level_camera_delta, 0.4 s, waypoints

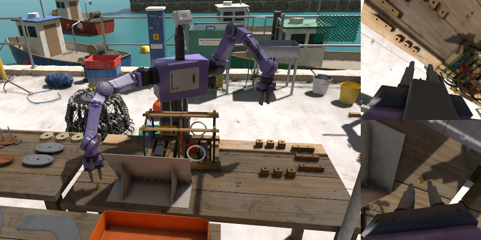R -469 968 1212, 0 100 0, -91 0 -42, 34. L 463 686 1514, 0 100 0, -94 1 -33, 34. Base. Camera 1033, -1 46 89, 100 2 0

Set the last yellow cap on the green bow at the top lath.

R500531501500500500506 L500500500 B500500500
